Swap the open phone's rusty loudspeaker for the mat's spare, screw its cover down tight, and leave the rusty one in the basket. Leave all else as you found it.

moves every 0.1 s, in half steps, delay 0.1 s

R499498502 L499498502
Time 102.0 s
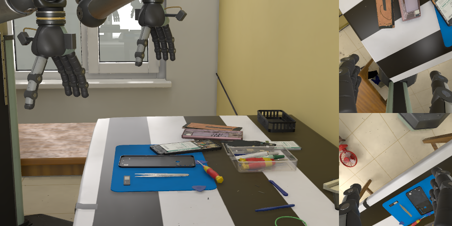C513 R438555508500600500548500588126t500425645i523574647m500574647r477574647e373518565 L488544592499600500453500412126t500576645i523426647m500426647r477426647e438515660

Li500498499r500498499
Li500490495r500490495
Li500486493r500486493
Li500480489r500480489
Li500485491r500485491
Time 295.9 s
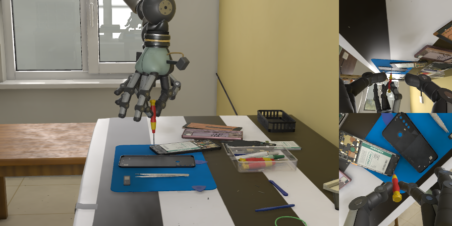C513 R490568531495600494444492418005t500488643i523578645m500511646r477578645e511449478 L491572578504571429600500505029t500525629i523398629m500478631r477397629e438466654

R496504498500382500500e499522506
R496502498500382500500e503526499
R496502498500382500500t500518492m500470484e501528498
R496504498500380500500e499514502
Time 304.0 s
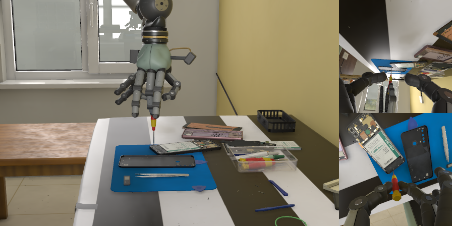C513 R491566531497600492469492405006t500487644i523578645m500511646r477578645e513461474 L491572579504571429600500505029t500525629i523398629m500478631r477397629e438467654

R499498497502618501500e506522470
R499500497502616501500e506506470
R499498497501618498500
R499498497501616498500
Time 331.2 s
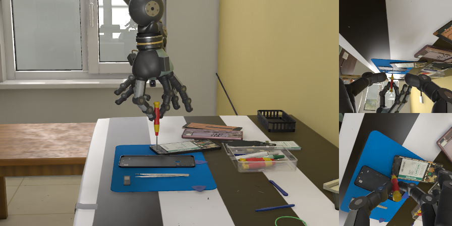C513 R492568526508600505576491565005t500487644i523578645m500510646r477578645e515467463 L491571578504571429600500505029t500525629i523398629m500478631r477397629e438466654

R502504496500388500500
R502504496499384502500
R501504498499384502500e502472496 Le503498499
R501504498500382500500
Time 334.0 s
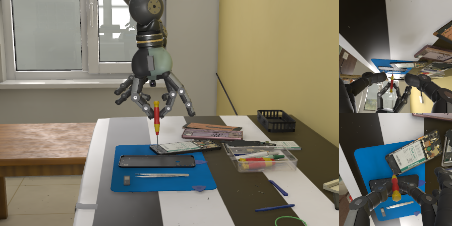C513 R492567526509600498599491495005t500487644i523578645m500510646r477578645e511447477 L491572578503571429600500505029t500525629i523398629m500478631r477397629e438466654

R497494501501608498500
R498496499503612499500
R499498497503614499500
R499500497500612500500e504524491
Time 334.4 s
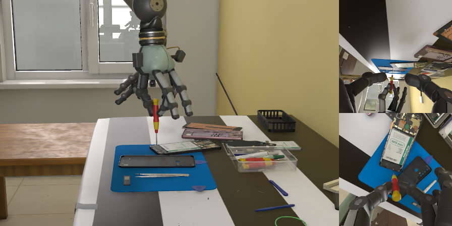C513 R492566526505600493566491425005t500487644i523578645m500510646r477578645e512453475 L491571579504571429600500505029t500525629i523398629m500478631r477397629e438466654

R500500500500612500500
R498498499501610498500
R498498499501610498500m500471484e505528472
R501498498501614498500e504506480
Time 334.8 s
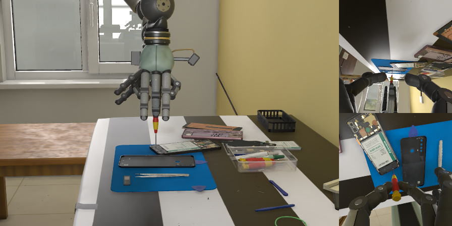C513 R492566526496600492477491403005t500487644i523578645m500510646r477578645e514461470 L491572578503571429600500505029t500525629i523398629m500478631r477397629e438466654

R501498498500612500500
R501498498503614499500
R497502497503612499500
R500500496500612500500e504510471
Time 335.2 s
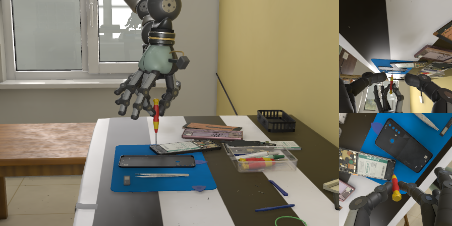C513 R492566526492600497418492444006t500487644i523578645m500510646r477578645e515463465 L491572579503571429600500505029t500525629i523398629m500478631r477397629e438465654

R497498497500612500500e504496476
R499496497501612498500
R496498498501612498500
R497500497500612500500
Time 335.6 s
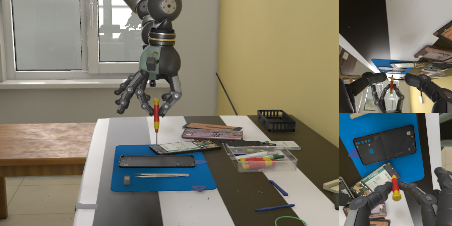C513 R492566526492600504403492524006t500487644i523578645m500510646r477578645e515466458 L491572579504571429600500505029t500525629i523398629m500478631r477397629e438466654

R497500497502612501500e500504485
R497498497503612499500
R497498497501610498500e498510499
R496500498500608500500e499506506
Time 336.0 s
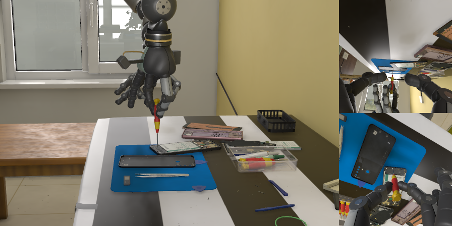C513 R492566526498600509453491588006t500487644i523578645m500510646r477578645e515470454 L491572578503571429600500505029t500525629i523398629m500478631r477397629e438466654

R498498499500608500500e501494513
R496498498501606498500e499500517
R496498498501608498500e500490526
R496498498503608499500e499482532
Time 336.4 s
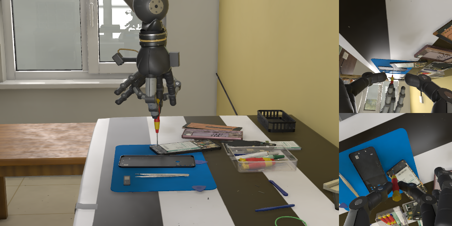C513 R492566526505600508531491595006t500487644i523578645m500510646r477578645e515470457 L491572578504571429600500505029t500525629i523398629m500478631r477397629e438466654

R498498499503576499500
R499498497500532500500
Re499494506
hold
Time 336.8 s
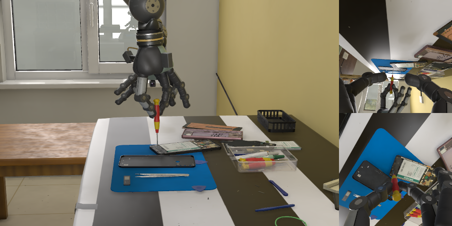C513 R492566526508600505569491572006t500487644i523578645m500510646r477578645e515468461 L491571579504571429600500505029t500525629i523398629m500478631r477397629e438466654

hold
R498504499
R498510499
R496512498
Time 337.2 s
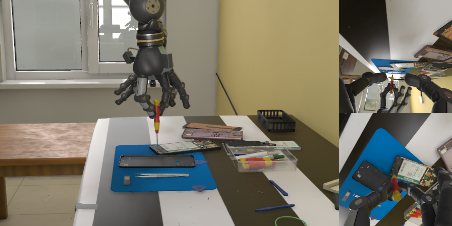C513 R492567526508600505569491572006t500487644i523578645m500510646r477578645e515468461 L491572578503571429600500505029t500525629i523398629m500478631r477397629e438466654

R496508498
hold
R499504497
hold
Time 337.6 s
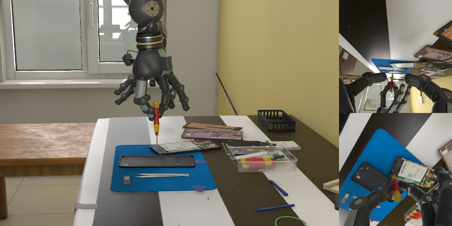C513 R492568526508600505568491572005t500487644i523578645m500511646r477578645e515469461 L491571578504571429600500505029t500525629i523398629m500478631r477397629e438466654

hold
R499498497
R499492497500502500500
hold
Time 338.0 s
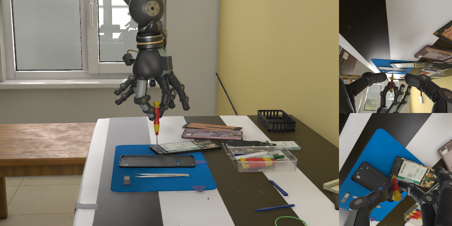C513 R492567526508600505569491572005t500487644i523578645m500511646r477578645e515468461 L491572578503571429600500505029t500525629i523398629m500478631r477397629e438466654

hold
R497498497
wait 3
R499500497
R499504497
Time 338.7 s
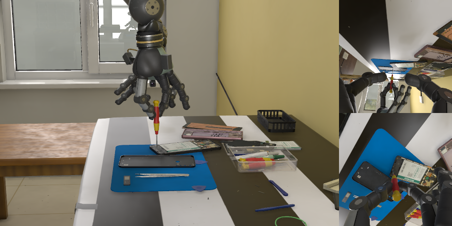C513 R492567526508600505569491572005t500487644i523578645m500511646r477578645e515468461 L491571578504571429600500505029t500525629i523398629m500478631r477397629e438466654

R497508497
hold
hold
hold
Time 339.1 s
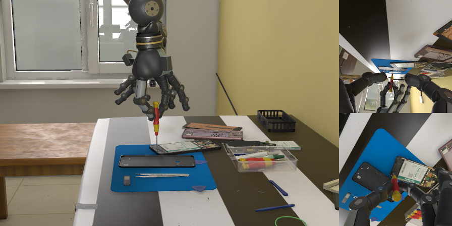C513 R492568526508600505569491572005t500487644i523578645m500511646r477578645e515469461 L491571578504571429600500505029t500525629i523398629m500478631r477397629e438466654

R502504496500452500500
R502504496500402500500e504478486
R500504496499386502500
R500504496499384502500
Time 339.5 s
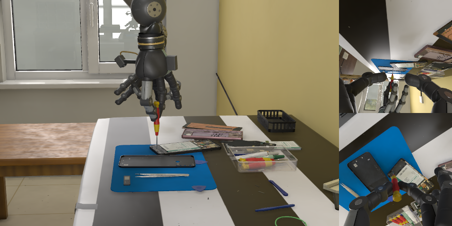C513 R492568526505600508530491595005t500487644i523578645m500511646r477578645e515466459 L491572578503571429600500505029t500525629i523398629m500478631r477397629e438466654

R501504498500384500500e501476498
R503504499500380500500
R501504498499382502500e499468517
R501504498499382502500
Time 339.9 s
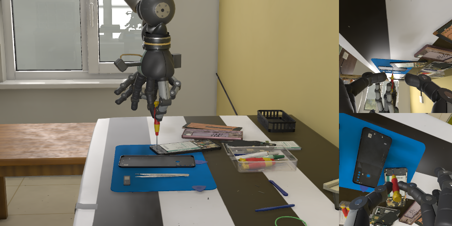C513 R492568526497600509447491584005t500488644i523578645m500511646r477578645e516460459 L491571578503571429600500505029t500525629i523398629m500478631r477397629e439465654

R500504500500382500500
R500504500500384500500e493464541
R501504498500384500500
R500504500498382499500
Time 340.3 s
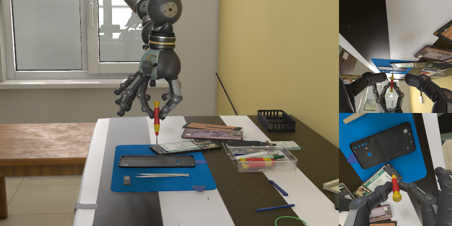C513 R493568526492600504401491513005t500487644i523578645m500511646r477578645e515452465 L491571578504571429600500505029t500525629i523398629m500478631r477397629e438466654

R498504499498384499500
R498504499499384502500e486488542
R498504499499382502500e493506527
R498504499500384500500e497520518
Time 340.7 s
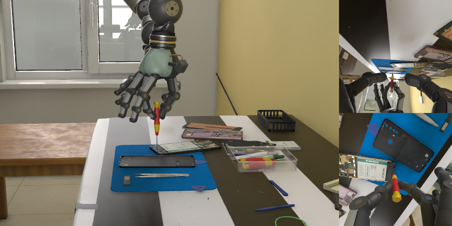C513 R493568526492600495434491426005t500487644i523578645m500511646r477578645e512447475 L491572579503571429600500505029t500525629i523398629m500478631r477397629e438466654

R496504500500382500500e496518520
R494504499498382499500e497514518
R494504499498382499500e499518513
R494504499500382500500e502528501 Le500502500
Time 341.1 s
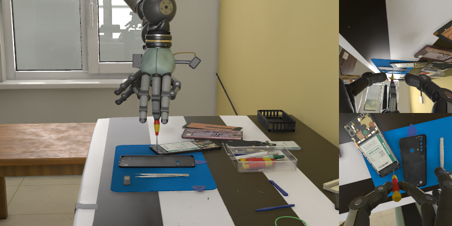C513 R492568526498600491503491400005t500487644i523578645m500511646r477578645e511449478 L491571578504571429600500505029t500525629i523398629m500478631r477397629e438466654

R496504498499380502500e501528498
R497504497499380502500e502518496
R495504496500384500500e501506498
R495504496500382500500
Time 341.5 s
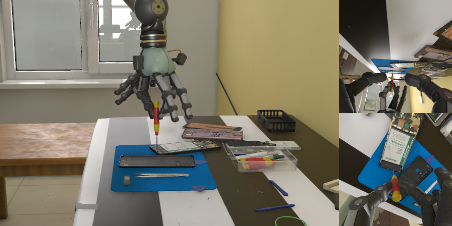C513 R492568527505600493579491439005t500487644i523578645m500511646r477578645e512453477 L491571578504571429600500505029t500525629i523398629m500478631r477397629e438466654

R495504496500384500500
R500504496500392500500
R498498495500432500500
R497494497500480500500
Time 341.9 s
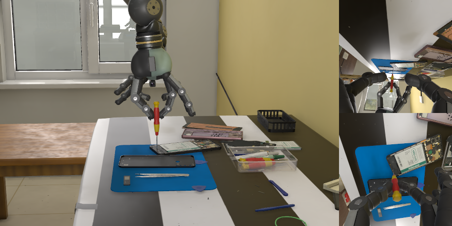C513 R492568526509600500599491514005t500487644i523578645m500511646r477578645e511448477 L491571578504571429600500505029t500525629i523398629m500478631r477397629e438466654

R498492499500542500500
R499490502500592500500
R499494502500614500500
R500498500501616498500
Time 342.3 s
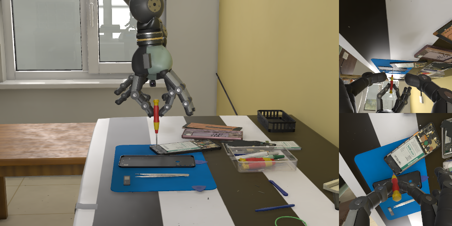C513 R492566526508600496596491474005t500487644i523578645m500511646r477578645e512449477 L491571578504571429600500505029t500525629i523398629m500478631r477397629e438466654

R501498498501618498500
R500498500503616499500e503524488
R500500500503614499500
R499500497501616498500
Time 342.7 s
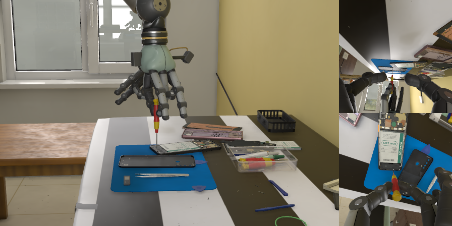C513 R492566527502600492541492409005t500487644i523578645m500511646r477578645e513455475 L491572578503571429600500505029t500525629i523398629m500478631r477397629e438466654

R499498497501614498500
R499498497500616500500e504510480
R500498496500616500500e504502480
R502498496501618498500
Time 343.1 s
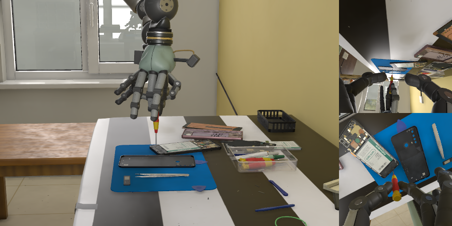C513 R492566526494600493457491410005t500487644i523578645m500511646r477578645e514461470 L491571578504571429600500505029t500525629i523398629m500478631r477397629e438466654

R499500497503616499500
R497500497503616499500e504510469
R498500495501616498500
R497498497500616500500e501520472
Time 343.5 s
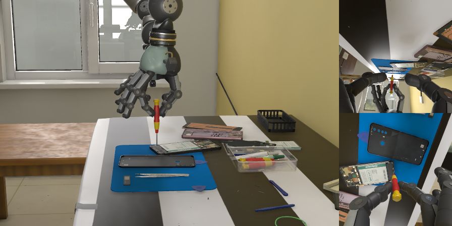C513 R493566526492600500403492476005t500487644i523578645m500511646r477578645e515464462 L491572578503571429600500505029t500525629i523398629m500478631r477397629e438466654

R497498497500616500500
R497498497500616500500
R497498497503616499500
R496498498503616499500e497518486
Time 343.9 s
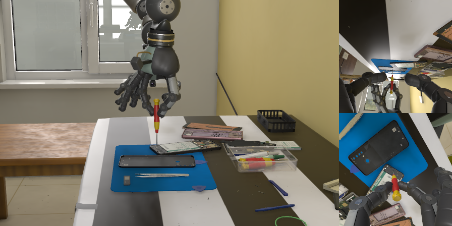C513 R493566526494600507419491558005t500487644i523578645m500511646r477578645e515470455 L491572578504571429600500505029t500525629i523398629m500478631r477397629e438466654

R496500498500614500500e501494503
R496498498500614500500
R496498498501612498500
R496498498501612498500e500494520
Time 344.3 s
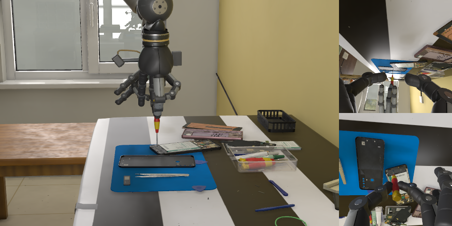C513 R492566526502600509501491600005t500487644i523578645m500511646r477578645e514473454 L491572579504571429600500505029t500525629i523398629m500478631r477397629e438466654

R496498498500612500500e502484527
R498498499500610500500e501476533
R498500499501578498500
R498498499501532498500
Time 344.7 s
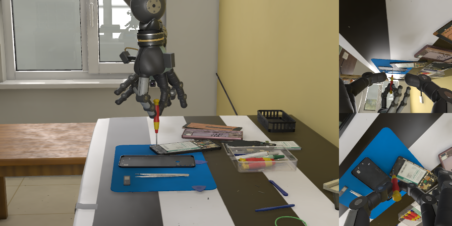C513 R492566526507600505565492576005t500487644i523578645m500511646r477578645e515470459 L491571578504571429600500505029t500525629i523398629m500478631r477397629e438466654

hold
hold
R498502499e502494501
R498508499e501488509
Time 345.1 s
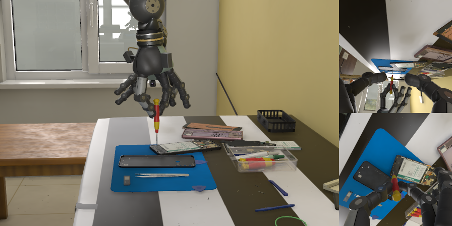C513 R492566526508600505570491571005t500487644i523578645m500511646r477578645e515470460 L491572578503571429600500505029t500525629i523398629m500478631r477397629e438466654

R499510497500502500500e501486507
R499506497e501484507
R499504497
hold
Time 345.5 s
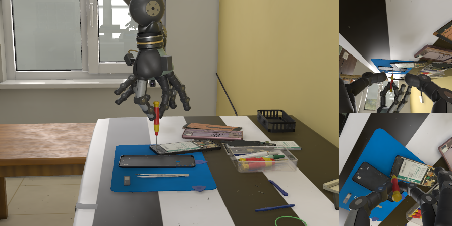C513 R492568526508600505571491570005t500487644i523578645m500511646r477578645e515466462 L491572578504571429600500505029t500525629i523398629m500478631r477397629e438466654

hold
R499504497500450500500
R499504497500402500500
R500504496499386502500e503476488
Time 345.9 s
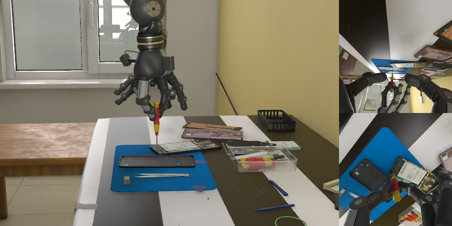C513 R492568526506600507551491585005t500487644i523578645m500511646r477578645e515466462 L491572578504571429600500505029t500525629i523398629m500478631r477397629e438466654

R502504496499384502500
R503504497500382500500e501470503 Le503502499
R501504498500382500500
R500504500500380500500
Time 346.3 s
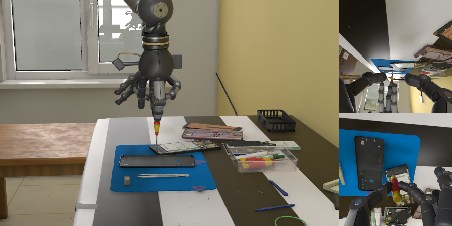C513 R492568526499600509468491594005t500488644i523578645m500511646r477578645e516459460 L491572578503571429600500505029t500525629i523398629m500478631r477397629e438466654

R498504499499384502500e495470526
R501504498499384502500 Le504500500
R500504500500382500500
R498504499500382500500
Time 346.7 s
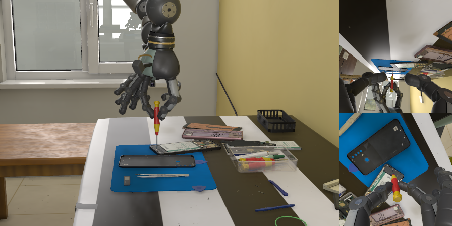C513 R492568527492600505404491526005t500488644i523578645m500511646r477578645e514450467 L491571579504571429600500505029t500525629i523398629m500478631r477397629e438466654

R498504499498382499500
R499504497498382499500e490486539
R496504498499382502500e493506527
R496504498499382502500e496518520
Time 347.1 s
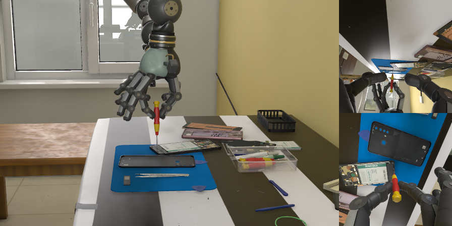C513 R492568527492600498412492452005t500488644i523578645m500511646r477578645e512446473 L491571579503571429600500505029t500525629i523398629m500478631r477397629e438466654

R496504498500382500500e496514520
R496504498500382500500e496514520
R496504498498382499500e498514514
R496504498500382500500e499522508
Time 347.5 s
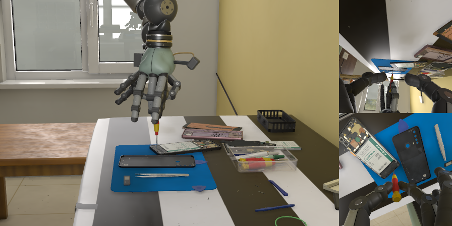C513 R492568527497600492481492402005t500488644i523578645m500511646r477578645e511448477 L491571578503571429600500505029t500525629i523398629m500478631r477397629e438466654

R496504498500382500500e503526497
R497504497500384500500e502528496
R495504496497384501500e502512496 Le501502498
R496504494497380501500e502514494
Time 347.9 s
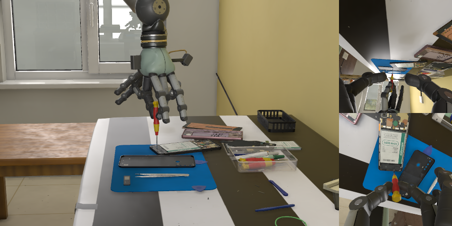C513 R492568526505600493570492429005t500487644i523578645m500511646r477578645e512452477 L491571578504571429600500505029t500525629i523398629m500478631r477397629e438467654

R497504497500382500500 Le507496499
R497504497500384500500e498484499
R500504496500392500500 Le503498499
R498496495499432502500
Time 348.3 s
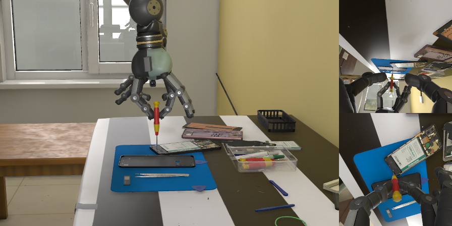C513 R492568526509600498600491497005t500488644i523578645m500511646r477578645e512450477 L491572578504571429600500505029t500525629i523398629m500478631r477397629e438466654

R500494496500482500500
R498492499500544500500
R497490501500592500500
R497494501503614499500
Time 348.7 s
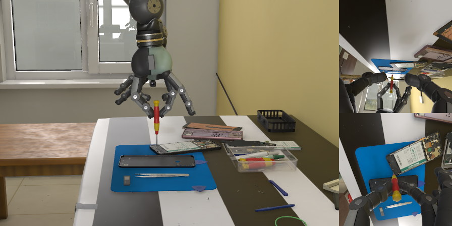C513 R492567526508600498599492493005t500487644i523578645m500511646r477578645e512448476 L491572578503571429600500505029t500525629i523398629m500478631r477397629e438466654

R498496499501614498500
R498498499500614500500
R500498500501618498500e503524493
R500500500501616498500
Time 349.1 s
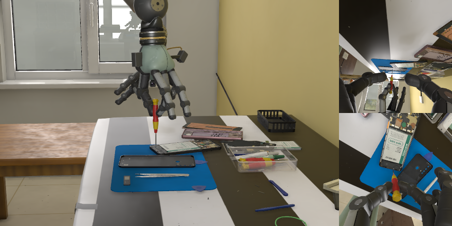C513 R492566526503600492559492420005t500487644i523578645m500511646r477578645e513455475 L491571578504571429600500505029t500525629i523398629m500478631r477397629e438466654

R500498500503616499500
R499498497501614498500e504518480
R502498496500616500500e504504486
R499500497500616500500
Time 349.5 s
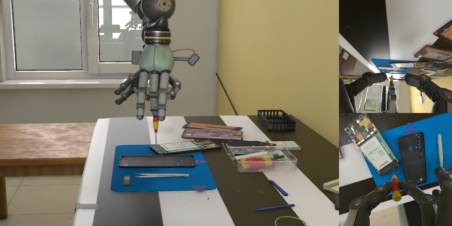C513 R492566526496600492477492403005t500487644i523578645m500511646r477578645e514460471 L491571578504571429600500505029t500525629i523398629m500478631r477397629e438466654

R499500497503616499500
R499500497501616498500e504516469
R500498496501616498500e504502476
R499498497501614498500
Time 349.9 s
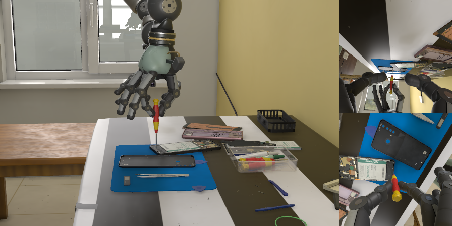C513 R492566526492600498411492455005t500487644i523578645m500511646r477578645e515464464 L491572578503571429600500505029t500525629i523398629m500478631r477397629e438466654

R498498499502616501500
R497498497502616501500
R498498495501614498500e501504483
R497500497501614498500e501494492
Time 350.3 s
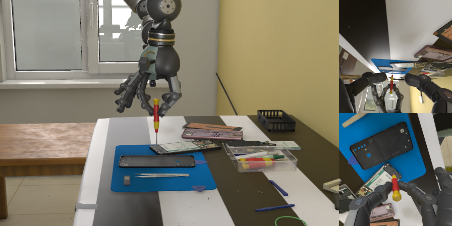C513 R492566526493600505408491539005t500487644i523578645m500511646r477578645e515469457 L491571578504571429600500505029t500525629i523398629m500478631r477397629e438466654

R496498498500616500500
R496498498500616500500
R499498497501616498500
R497500497503614499500e499496513
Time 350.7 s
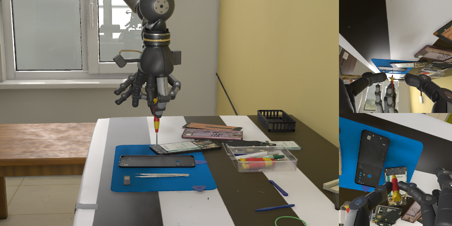C513 R492566526500600508471492595005t500487644i523578645m500511646r477578645e515471455 L491571578504571429600500505029t500525629i523398629m500478631r477397629e438466654

R496498498503610499500
R497496501501610498500e501484529
R496498498500610500500e499486532
R498498499500572500500
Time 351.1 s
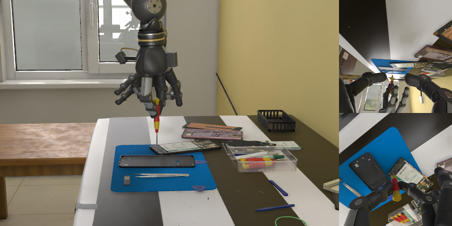C513 R492566526506600506551491586005t500487644i523578645m500511646r477578645e515471458 L491572578504571429600500505029t500525629i523398629m500478631r477397629e438466654

R497500497500530500500
hold
hold
R498504499e501494503
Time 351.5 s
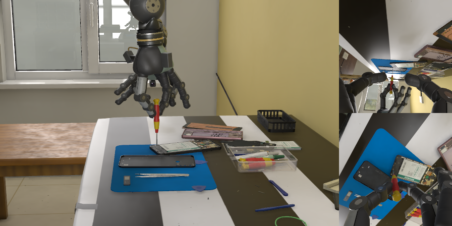C513 R492566526507600504570492571005t500487644i523578645m500511646r477578645e514470460 L491571578504571429600500505029t500525629i523398629m500478631r477397629e438466654

R498508499e502488505
R498508499e501488507
R498508499e502488505
hold
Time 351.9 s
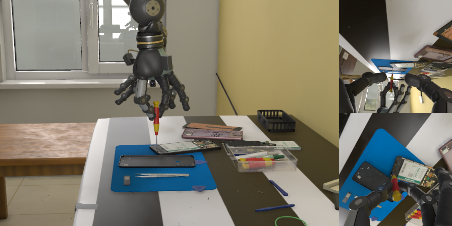C513 R492568526507600504569492572005t500487644i523578645m500511646r477578645e515467462 L491571578504571429600500505029t500525629i523398629m500478631r477397629e438466654

hold
hold
R499496497
R499492497
